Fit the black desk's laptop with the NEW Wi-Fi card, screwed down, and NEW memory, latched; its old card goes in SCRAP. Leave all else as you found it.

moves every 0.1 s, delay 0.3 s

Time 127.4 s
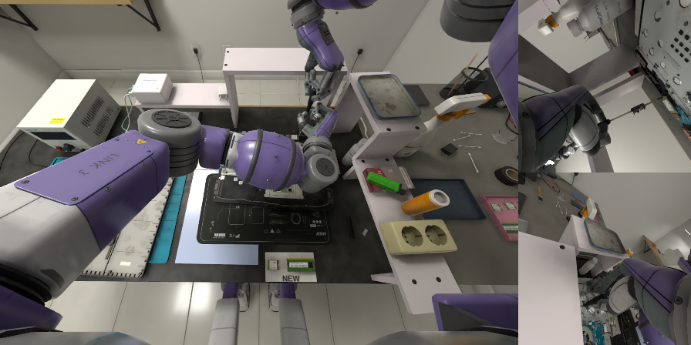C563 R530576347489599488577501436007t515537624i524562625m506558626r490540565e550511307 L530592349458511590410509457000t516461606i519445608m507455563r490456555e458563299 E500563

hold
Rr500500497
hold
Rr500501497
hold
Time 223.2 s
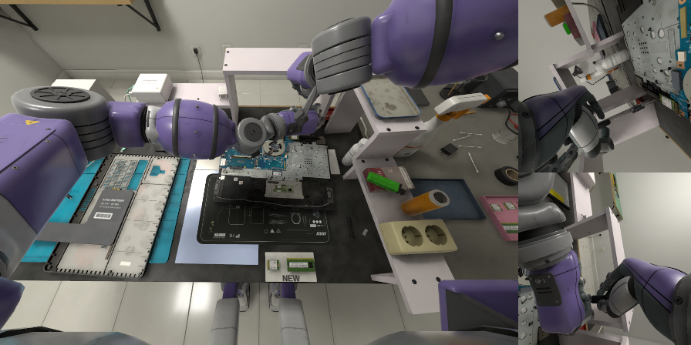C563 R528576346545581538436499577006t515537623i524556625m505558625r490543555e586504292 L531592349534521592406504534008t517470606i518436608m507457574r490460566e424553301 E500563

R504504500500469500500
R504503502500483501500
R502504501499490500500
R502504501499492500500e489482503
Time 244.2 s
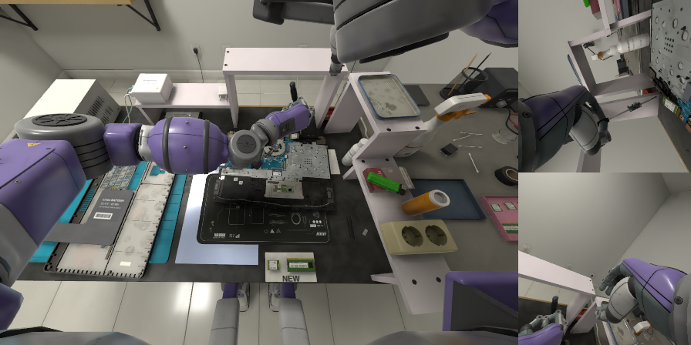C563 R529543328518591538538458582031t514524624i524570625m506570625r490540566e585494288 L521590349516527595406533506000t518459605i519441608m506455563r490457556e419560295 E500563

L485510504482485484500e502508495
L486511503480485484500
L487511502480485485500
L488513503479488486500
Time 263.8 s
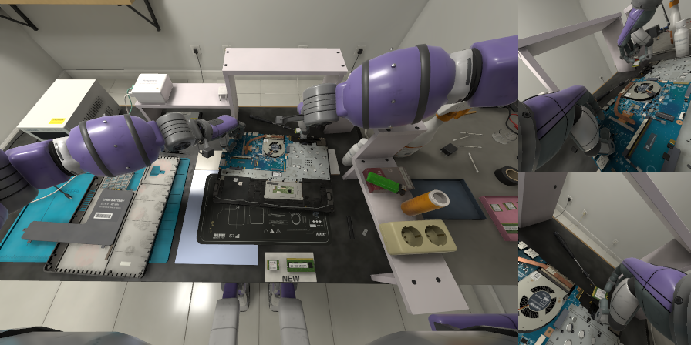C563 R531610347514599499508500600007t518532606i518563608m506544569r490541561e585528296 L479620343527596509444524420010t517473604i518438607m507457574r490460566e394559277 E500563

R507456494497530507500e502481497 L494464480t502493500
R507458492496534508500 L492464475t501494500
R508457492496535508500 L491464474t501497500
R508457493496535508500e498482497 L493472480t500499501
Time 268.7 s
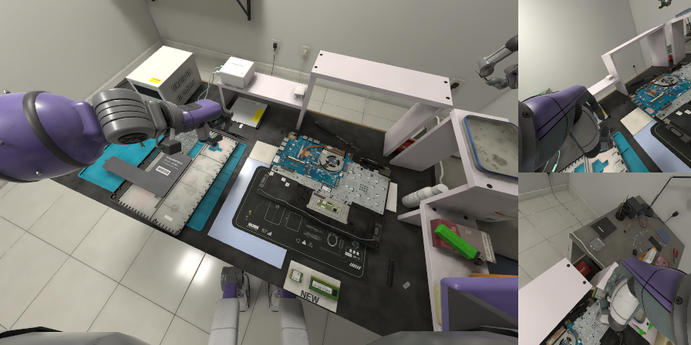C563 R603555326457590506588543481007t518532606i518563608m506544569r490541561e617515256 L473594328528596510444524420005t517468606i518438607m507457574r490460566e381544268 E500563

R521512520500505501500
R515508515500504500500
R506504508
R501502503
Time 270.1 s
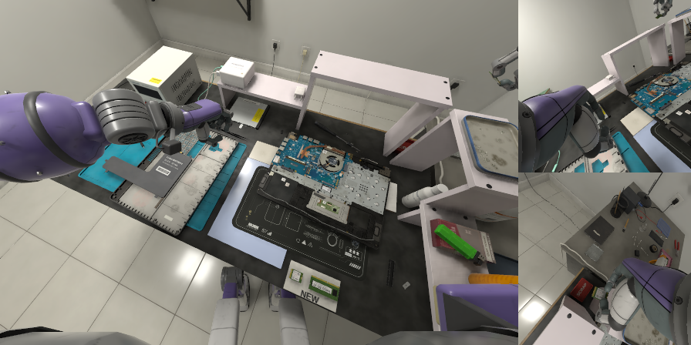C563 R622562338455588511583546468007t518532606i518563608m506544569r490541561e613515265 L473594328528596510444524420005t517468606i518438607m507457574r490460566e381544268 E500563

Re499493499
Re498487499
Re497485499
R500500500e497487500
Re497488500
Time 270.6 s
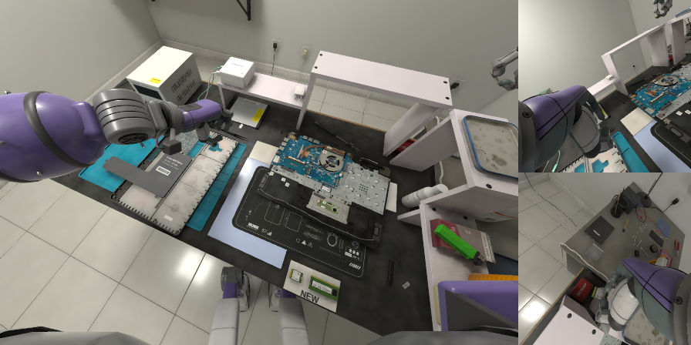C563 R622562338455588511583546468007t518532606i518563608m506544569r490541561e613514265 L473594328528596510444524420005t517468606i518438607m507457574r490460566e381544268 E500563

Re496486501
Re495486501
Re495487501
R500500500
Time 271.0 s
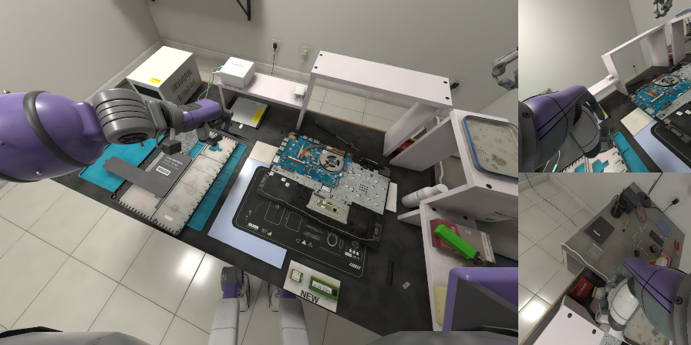C563 R622562338455588511583546468007t518532606i518563608m506544569r490541561e611508265 L473594328528596510444524420005t517468606i518438607m507457574r490460566e381544268 E500563

hold
hold
hold
R499509499500499500500
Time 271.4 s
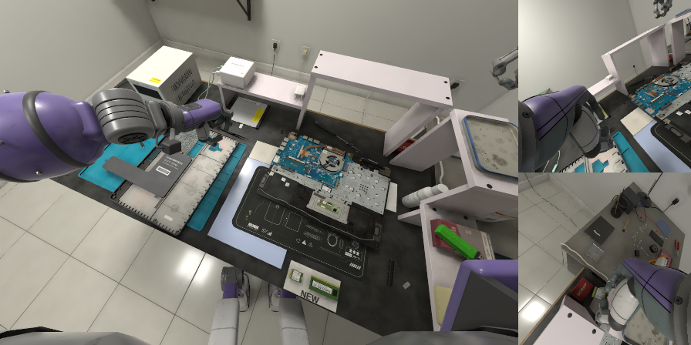C563 R622562338455588511583546468007t518532606i518563608m506544569r490541561e610503266 L473594328528596510444524420005t517468606i518438607m507457574r490460566e381544268 E500563

R499519498499499501500t501504498r500500501e504512501
R499532498497498501500e504520502
R500542497497498500500e505525503
R499549497498498500500e506531501
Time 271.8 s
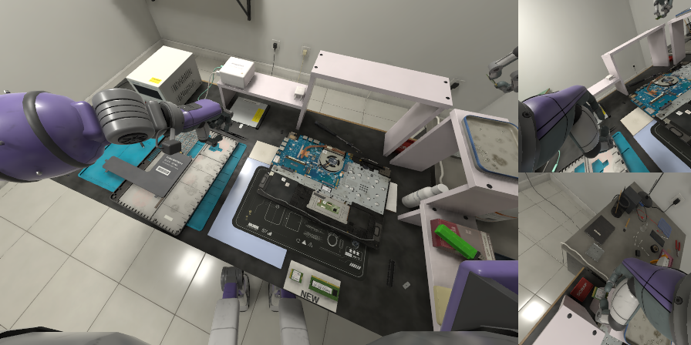C563 R622565337455588511583546469007t518532606i518563608m506544569r490541561e610504265 L473594328528596510444524420005t517468606i518438607m507457574r490460566e381544268 E500563

R499548497e505528501
R500548497e502522503
R500548498500500500500
R500545498
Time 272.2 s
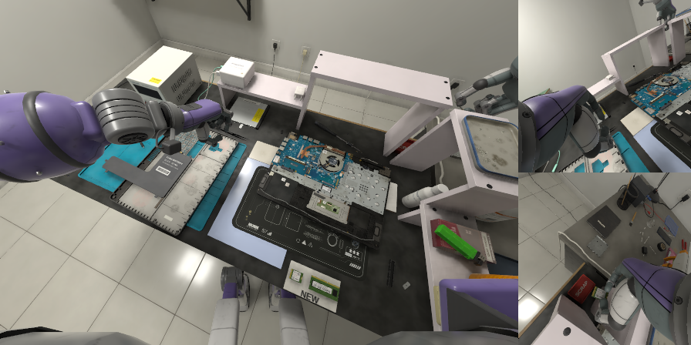C563 R622583336454588506583546469007t518532606i518563608m506544569r490541561e612514267 L473594328528596510444524420005t517468606i518438607m507457574r490460566e381544267 E500563

R499539499
R499532499e497516506
R500526500e497515504
R501518500
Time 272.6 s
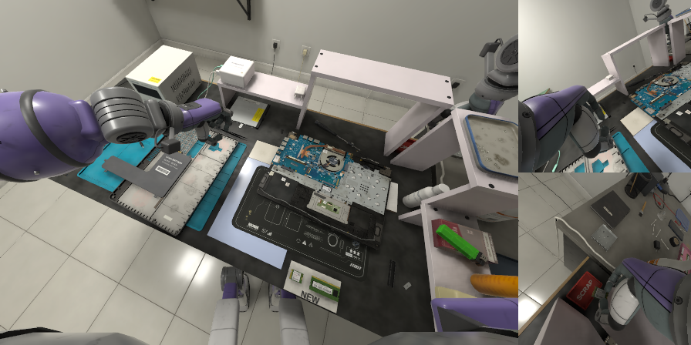C563 R621603335453588505583546470007t518532606i518563608m506544569r490541561e612522269 L473593328528596510444524420005t517468606i518438607m507457574r490460566e381544267 E500563

R500512500
R500505500
hold
R500500500
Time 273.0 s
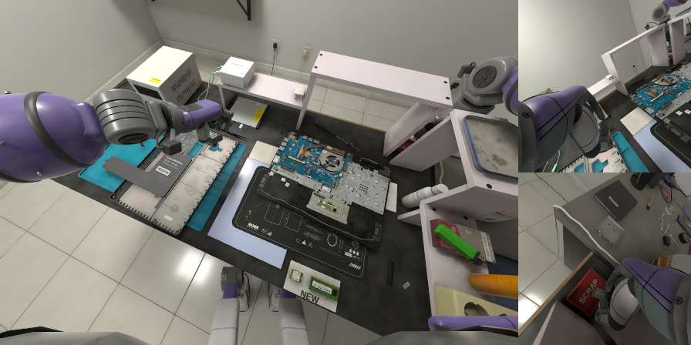C563 R621614335453588506583546470007t518532606i518563608m506544569r490541561e610529271 L473594328528596510444524420005t517468606i518438607m507457574r490460566e381544267 E500563

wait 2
R501505500
R500509500
R500510500
R500508500
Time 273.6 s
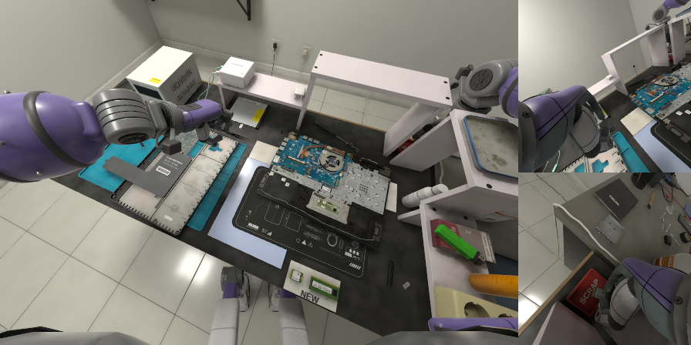C563 R621615335453588506583546470007t518532606i518563608m506544569r490541561e610530271 L473594328528596510444524420005t517468606i518438607m507457574r490460566e381544268 E500563

R500505500
hold
hold
hold
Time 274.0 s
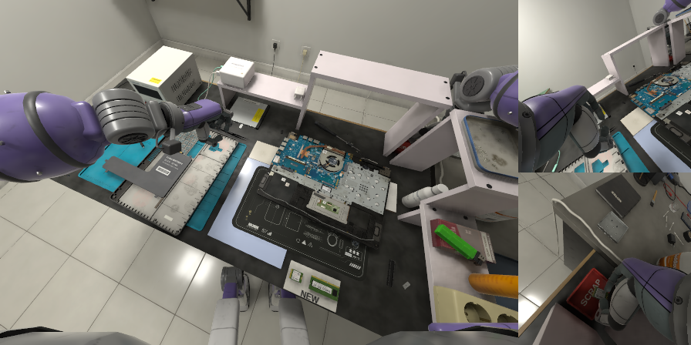C563 R621619335453588506583546470007t518532606i518563608m506544569r490541561e609532272 L473594328528596510444524420005t517468606i518438607m507457574r490460566e381544268 E500563

Rt500502499i500498499
Rt500501500i500499500
Rt500499500i500501500
Rt500498500i500502500
Rt500497500i500503500
Rt500496500i500504500
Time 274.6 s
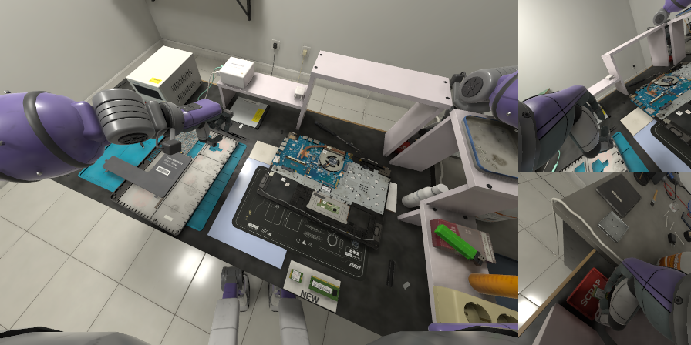C563 R621619335453588506583546470007t518531606i518563608m506544569r490541561e609532272 L473594328528596510444524420005t517468606i518438607m507457574r490460566e381544268 E500563

Rt499494501i499507500m500500502r500499502
Rt499495500i499507500m500500504r500499503
Ri499505500m500500504r500499503
Rm500500503r500500502
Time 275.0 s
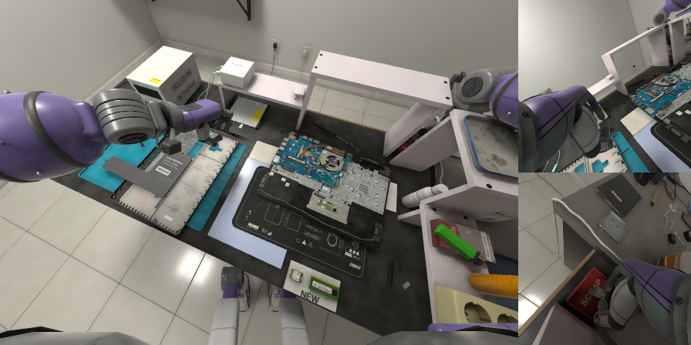C563 R621619335453588506583546470010t518529606i518565608m506544569r490541561e609532272 L473594328528596510444524420005t517468606i518438607m507457574r490460566e381544268 E500563

Ri499501499r500500502
Ri499500499
Ri499499500m500500501
hold
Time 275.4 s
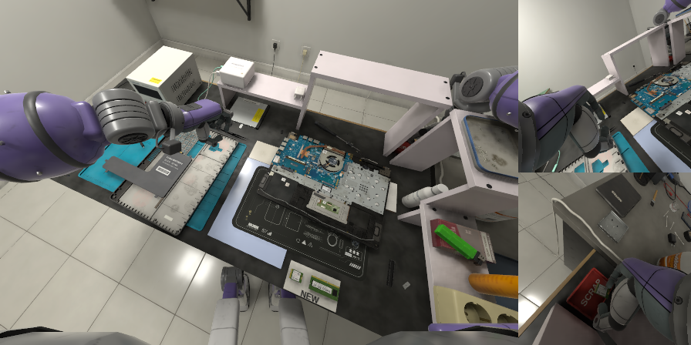C563 R621619335453588506583546470019t517524606i517573608m506544573r490540565e609532272 L473594328528596510444524420005t517468606i518438607m507457574r490460566e381544268 E500563

Ri500498500
hold
Ri500498500
hold
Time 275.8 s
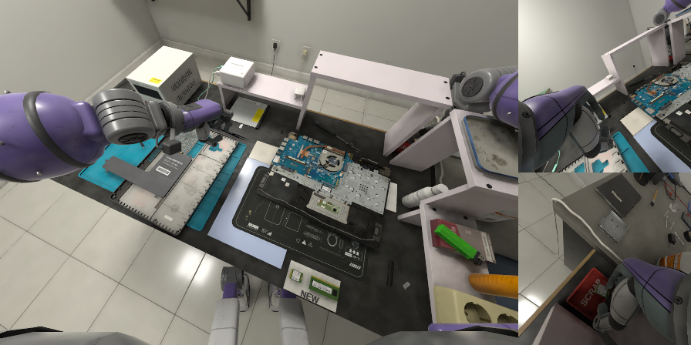C563 R621619335453588506583546470020t517523606i517572608m506544574r490540566e609532272 L473594328528596510444524420005t517468606i518438607m507457574r490460566e381544268 E500563

hold
hold
Rt496505504
Rt497526502
Rt499530499
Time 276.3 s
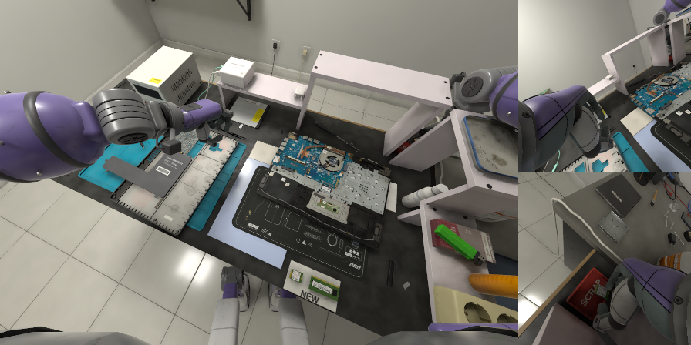C563 R621619335453588506583546470018t517524606i517570608m506544574r490540566e609532272 L473594328528596510444524420005t517468606i518438607m507457574r490460566e381544268 E500563

Rt502529496
Rt502526492
Rt504534480
Rt504536476
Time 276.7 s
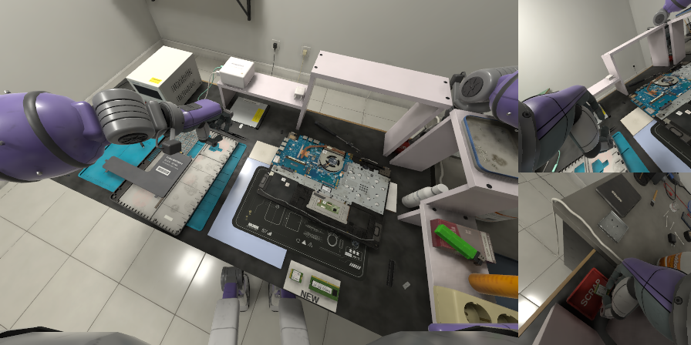C563 R621619335453588506583546470000t513544610i516573609m506544574r490540566e609532272 L473594328528596510444524420005t517468606i518438607m507457574r490460566e381544268 E500563

Rt505533475
R500500500t505527477
Rt504522482
hold
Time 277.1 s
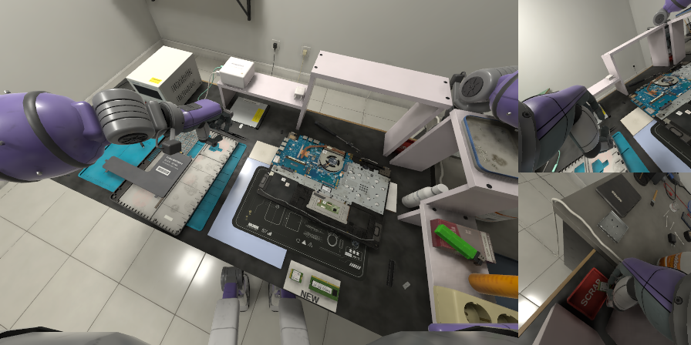C563 R621619335453588506583546470000t508561609i515586610m506545574r490540566e609532272 L473594328528596510444524420005t517468606i518438607m507457574r490460566e381544268 E500563

hold
R501501502t500498502i501492499m500499501
R501501504t501500500i500501500m500500501
R500500504t501500499i500502501
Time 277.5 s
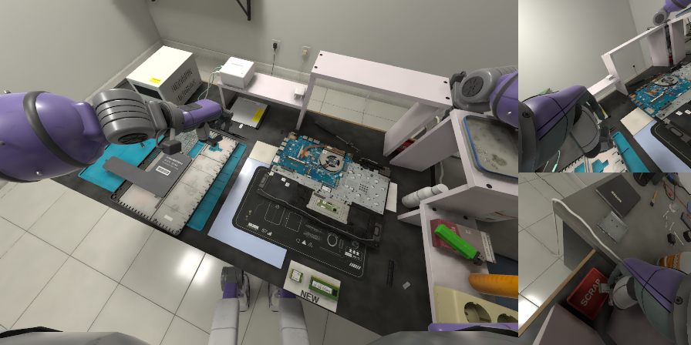C563 R621619335454588506583546469000t504563609i515585611m506546574r490540566e609532273 L473594328528596510444524420005t517468606i518438607m507457574r490460566e381544268 E500563

Rt502497499i499506504
Rt504489500i500505507
Rt503489500m500499500
Rt504488500i501504505
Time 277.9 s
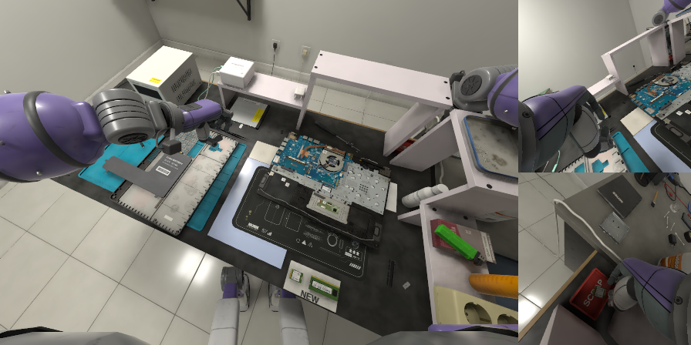C563 R622619336453588506583546469000t505560611i515585611m506546574r490540566e608532274 L473594328528596510444524420005t517468606i518438607m507457574r490460566e381544267 E500563

Ri500505503
Ri500506502
Ri500507501
Ri501508501
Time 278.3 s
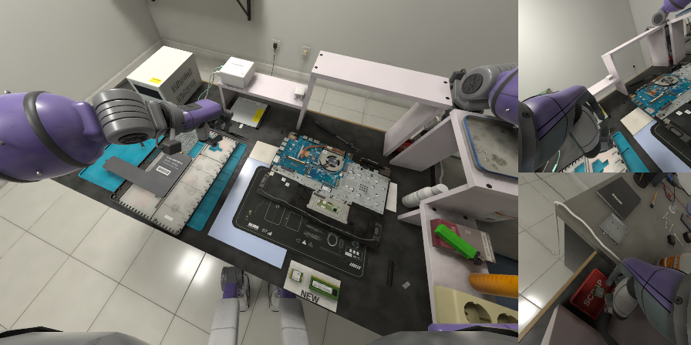C563 R622618337454589506584545469003t510547610i515585618m506546574r490540566e609532274 L473594328528596510444524420005t517468606i518438607m507457574r490460566e381544268 E500563

R501500499i501508500
R501495499i501509500
R501486499
R500474499t501498500i500499499
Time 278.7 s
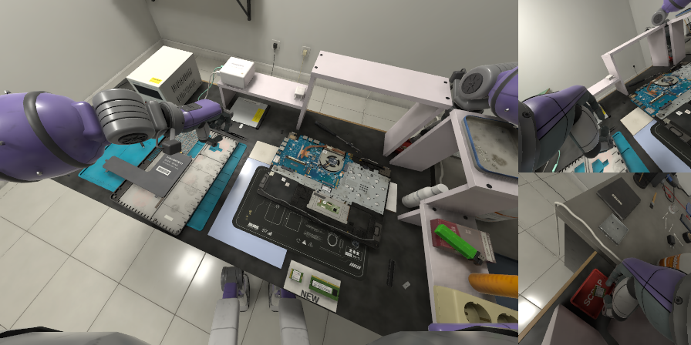C563 R622618337454589506584545470007t511544610i515586620m506546574r490540566e609532274 L473594328528596510444524420005t517468606i518438607m507457574r490460566e381544268 E500563

R499462500t503489499i499493497m500499500
R500454501t504483498i499490495e506481490
R500450501t504484498i500492494m500499500e504478494
R500448501t502490498i500494494m500499500
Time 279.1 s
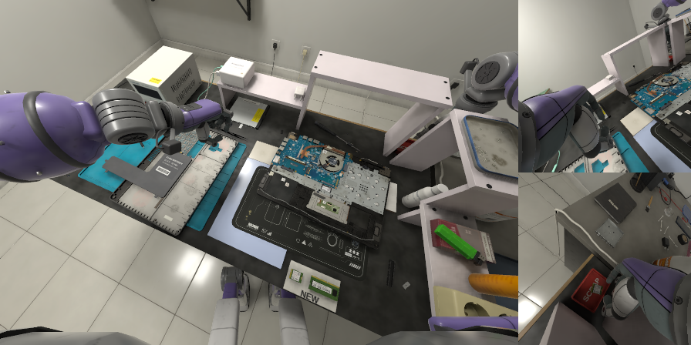C563 R622609336454588506583546470011t512543610i516592619m506545574r490540566e610529271 L473594328528596510444524420005t517468606i518438607m507457574r490460566e381544268 E500563

R500448501t502496498i501495494
R500448501t501498499i501496495
R500447501i501496497
R499449500i500496499
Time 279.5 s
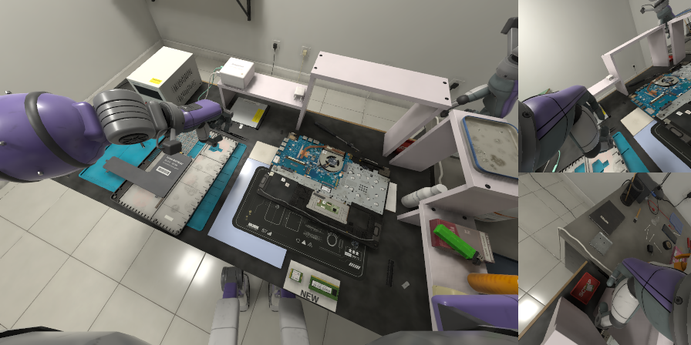C563 R622588337454588506584546470022t516526608i515581611m506544574r490540566e612521268 L473594328528596510444524420005t517468606i518438607m507457574r490460566e381544268 E500563

R495453497i500496500e498484498
R489460492i500496500e500484493
R478470482i501496500
R468482474500499500500i501495500
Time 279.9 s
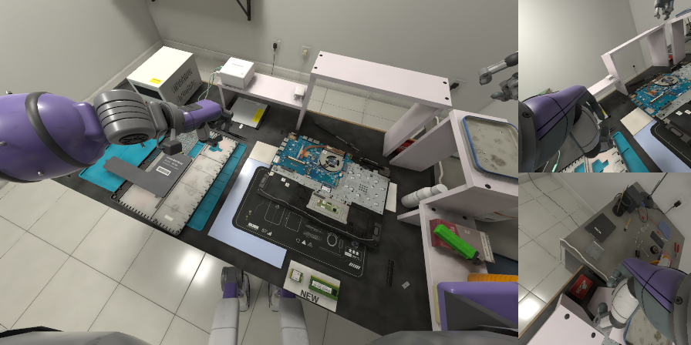C563 R622565337454588506583546470020t517525607i516576608m506544574r490540566e612514266 L473594328528596510444524420005t517468606i518438607m507457574r490460566e381544268 E500563

R460490471502494500500
R456496472504486499500i500498500
R451502474507477498500
R448506476509470497500
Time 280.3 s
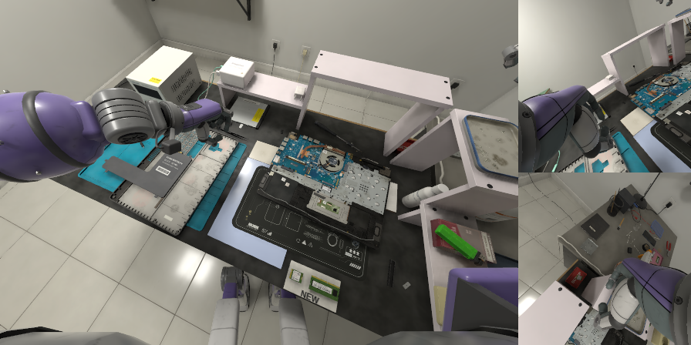C563 R611553328454589506584546471017t517525607i517570608m506544574r490540566e615510259 L473594328528596510444524420005t517468606i518438607m507457574r490460566e381544268 E500563

R447509479510467496500
R448513483510467496500
R447519491510469497500
R447524499509473498500
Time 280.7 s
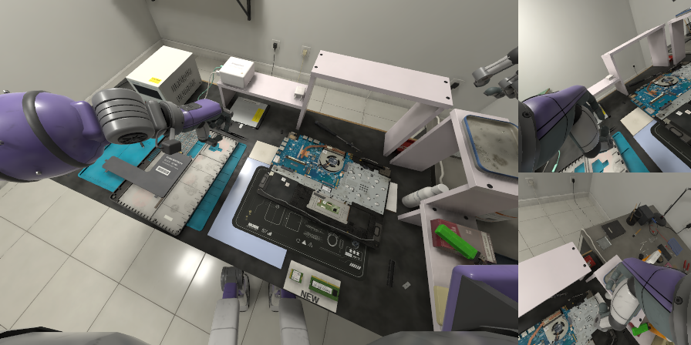C563 R590554317458591501590542508017t517525607i517569608m506544574r490540566e619515249 L473594328528596510444524420005t517468606i518438607m507457574r490460566e381544268 E500563

R447529504508474498500
R448530507508475498500
R448531508508476498500
R447531508508476498500
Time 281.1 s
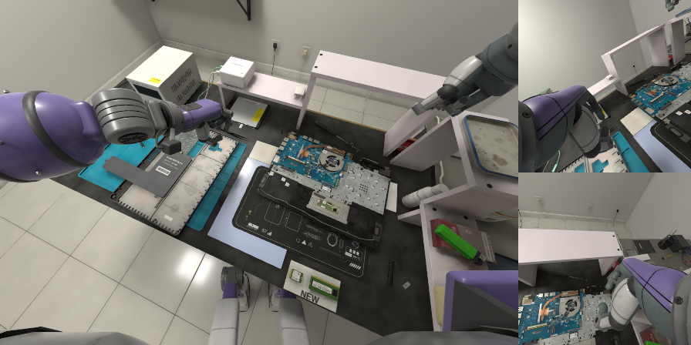C563 R567562314464593497579532552017t517525607i517569608m506544574r490540566e619517249 L473594328528596510444524420005t517468606i518438607m507457574r490460566e381544268 E500563

R447531508508475498500
R447530508509476498500
R446531507509476497500e472508544 Le500500500
R447531507508476497500e469510542
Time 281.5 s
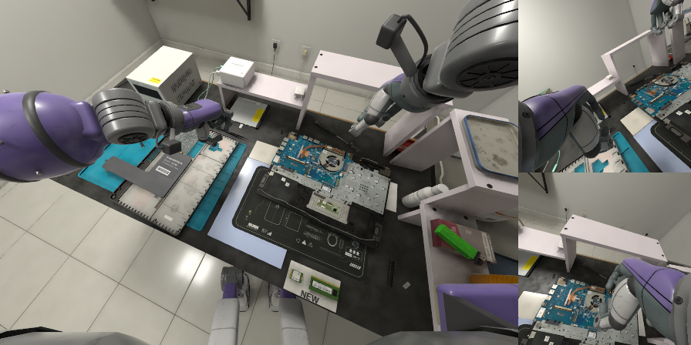C563 R545575317470595495556521580017t517525607i517569608m506544574r490540566e614516263 L473594328528596510444524420005t517468606i518438607m507457574r490460566e381544268 E500563

R447531508508475498500e465513539
R449530508508476498500
R460523506506482498500
R473515503504488499500
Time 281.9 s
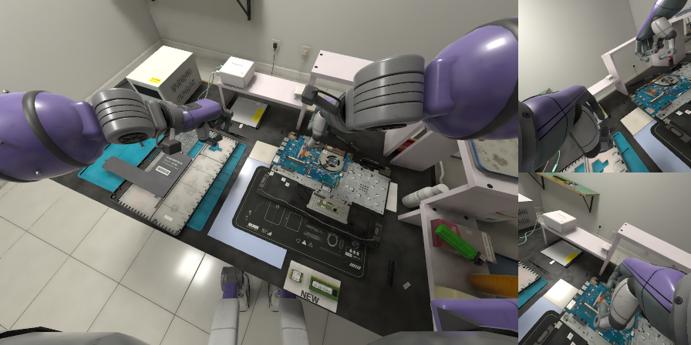C563 R523588321476597497525509597017t517525607i517569608m506544574r490540566e602519281 L473594328528596510444524420005t517468606i518438607m507457574r490460566e381544268 E500563

R486508501
R495504501501498501500
hold
R500500500
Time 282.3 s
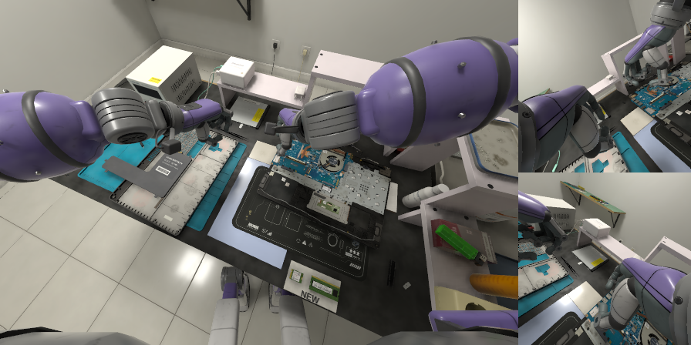C563 R509596323480598500502501600017t517525607i517569608m506544574r490540566e590525293 L473593328528596510444524420005t517468606i518438607m507457574r490460566e381544267 E500563

hold
B494501495
B483503487
B471506479
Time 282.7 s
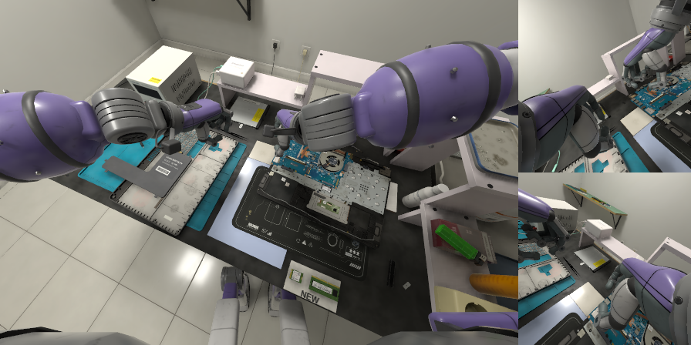C563 R507597323479598500500500600017t517525607i517569608m506544574r490540566e590526293 L473593328528596510444524420005t517468606i518438607m507457574r490460566e381544268 E500563

B461509471
B452511464
B445512459
B441514455
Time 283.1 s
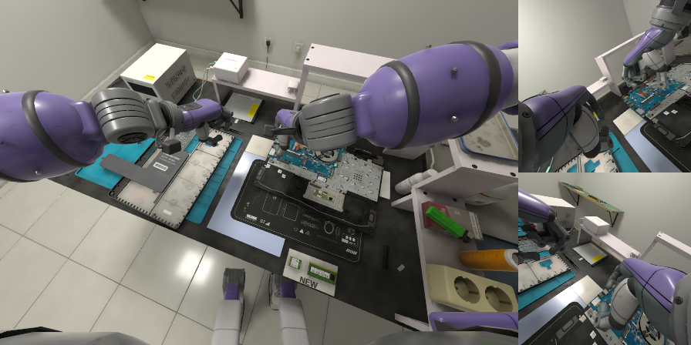C563 R507597323479598500500500600017t517525607i517569608m506544574r490540566e589526296 L473594328528596509444524420005t517468606i518438607m507457574r490460566e380544268 E500563

B437515452
B436515452
B438514453
B444513457
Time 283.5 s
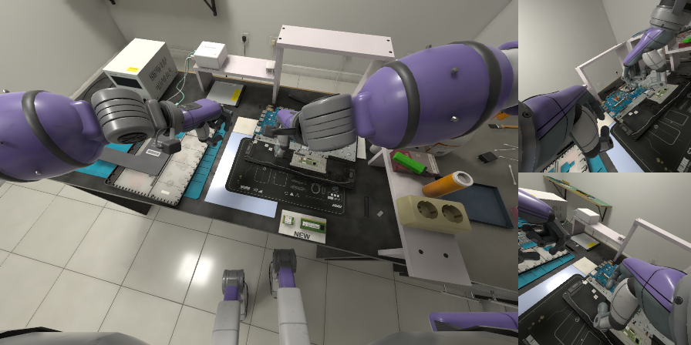C563 R507597323479598500500500600017t517525607i517569608m506544574r490540566e588526298 L473593328528596510444524420005t517468606i518438607m507457574r490460566e380544269 E500563

B450512461
B458510468
B467507475
B479504484
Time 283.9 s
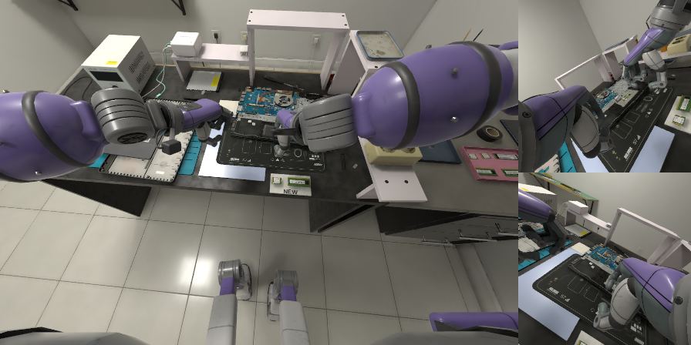C563 R507597323479598500500500600017t517525607i517569608m506544574r490540566e589526298 L473593328528596510444524420005t517468606i518438607m507457574r490460566e380544269 E500563

B491502493
hold
hold
hold
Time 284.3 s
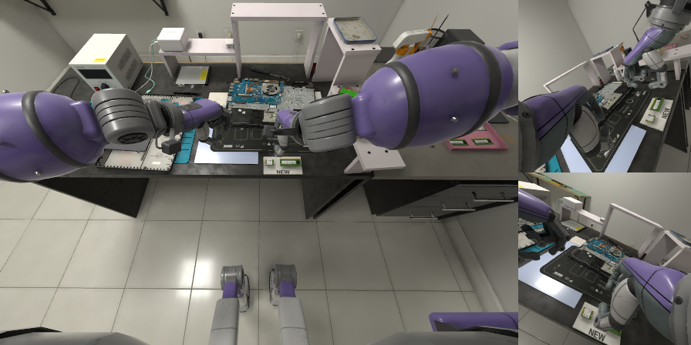C563 R507597323479598500500500600017t517525607i517569608m506544574r490540566e590526295 L473593328528596510444524421005t517468606i518438607m507457574r490460566e381544268 E500563

hold
hold
hold
R500506500
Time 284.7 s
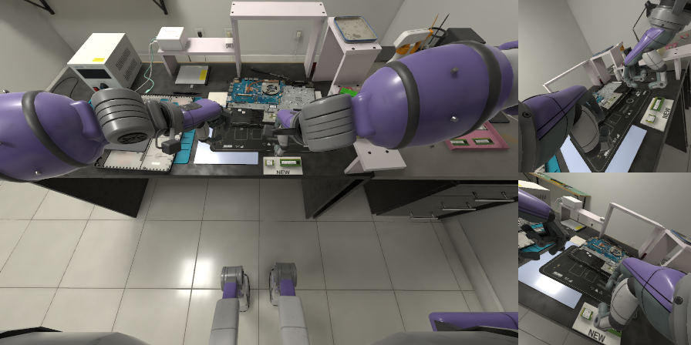C563 R507597323479598500500500600017t517525607i517569608m506544574r490540566e590526293 L473593328528596510444524420005t517468606i518438607m507457574r490460566e381544267 E500563

R500513500
R500522500
R501529501
R501533501e494518502
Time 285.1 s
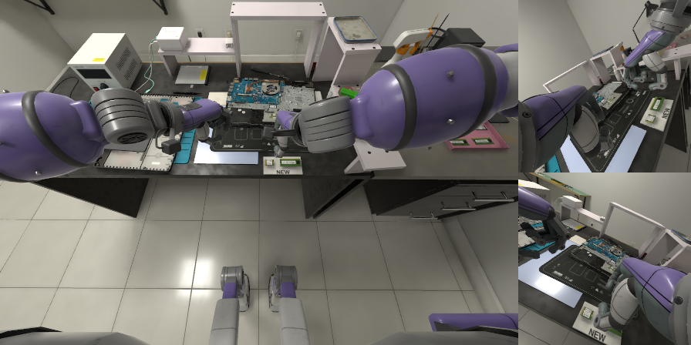C563 R507599323479598500500500600017t517525607i517569608m506544574r490540566e590526293 L473593328528596510444524420005t517468606i518438607m507457574r490460566e381544268 E500563

R500531501
R500524500500500499500
R501516500
R501509500
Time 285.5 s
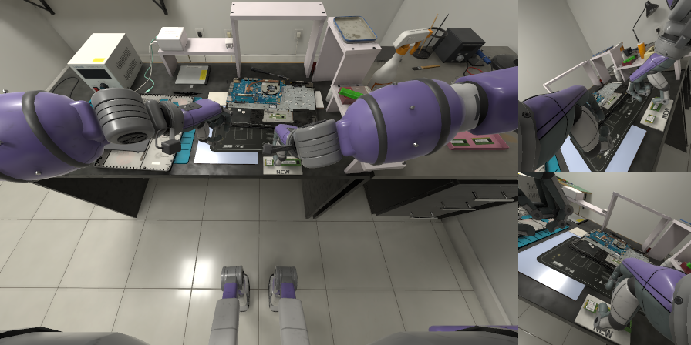C563 R507611324479598500500500600017t517525607i517569608m506544574r490540566e588534294 L473593328528596510444524420005t517468606i518438607m507457574r490460566e381544268 E500563

hold
hold
hold
hold
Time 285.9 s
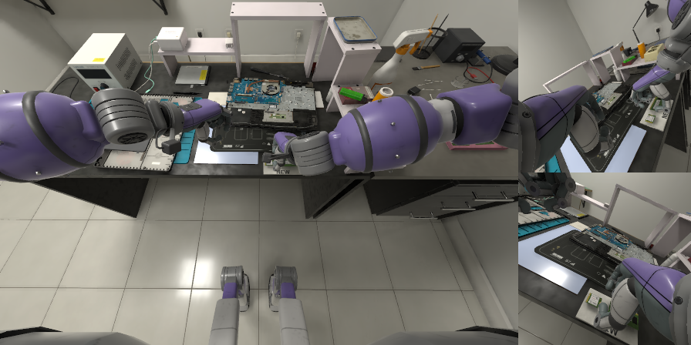C563 R508617324479598500500500600017t517525607i517569608m506544574r490540566e587539294 L473594328528596510444524420005t517468606i518438607m507457574r490460566e381544268 E500563

R500503500
R500506500
R499510499
R499513499
R500513499
R500510500e497504501
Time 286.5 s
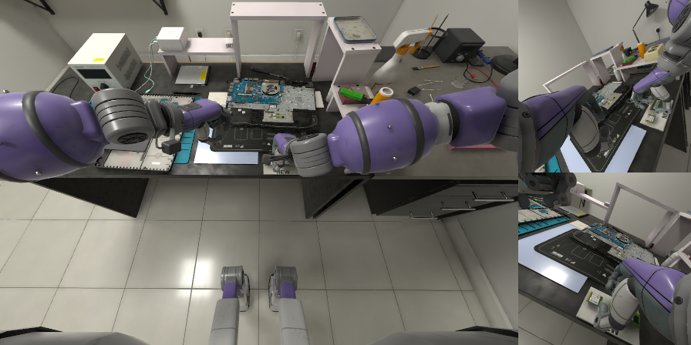C563 R508619324479598500500500600017t517525607i517569608m506544574r490540566e586540294 L473594328528596510444524420005t517468606i518438607m507457574r490460566e381544268 E500563

R500506500
R500503500
hold
hold
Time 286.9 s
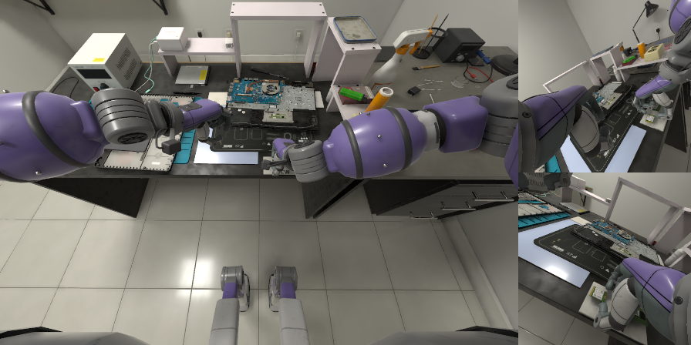C563 R507624323480598500500500600017t517525607i517569608m506544574r490540566e585543294 L473594328528596510444524420005t517468606i518438607m507457574r490460566e381544268 E500563

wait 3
R499501500t501505499i501495500
Rt500510499i501489500
R499500500i501492500
Rt500501499i500498499r500500499
Rt501501499i500499498m500500498r500500498
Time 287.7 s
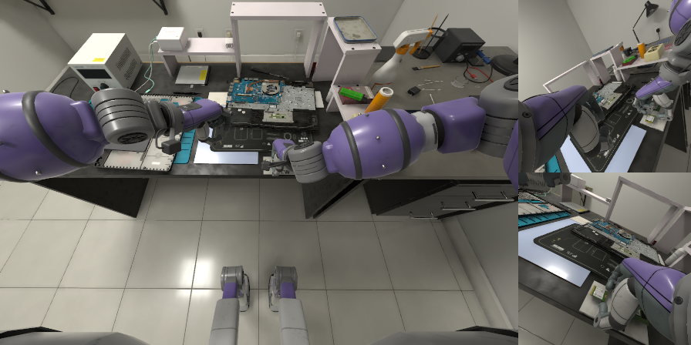C563 R507625323479598500500500600015t517526607i517568608m506544574r490540566e585544294 L473593328528596510444524420005t517468606i518438607m507457574r490460566e381544268 E500563

Rt501502498i500497498m500500497r500500497
Rm500500497
Rt500503499m500500498r500501498
Rt500503499i501496499
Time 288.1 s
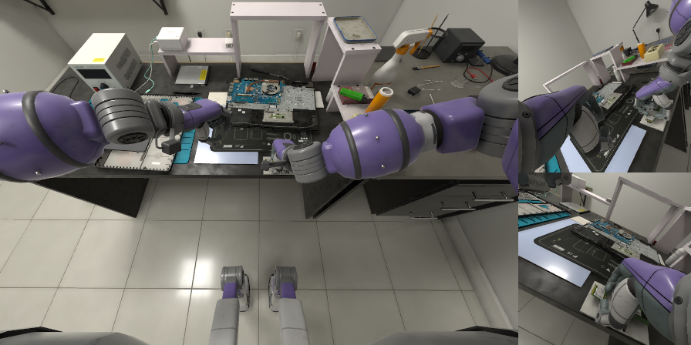C563 R507625323479598500500500600007t517531606i518562607m506544573r490540565e585544294 L473594328528596510444524420005t517468606i518438607m507457574r490460566e381544268 E500563

Rm500500499
hold
hold
R500500500 L500503503
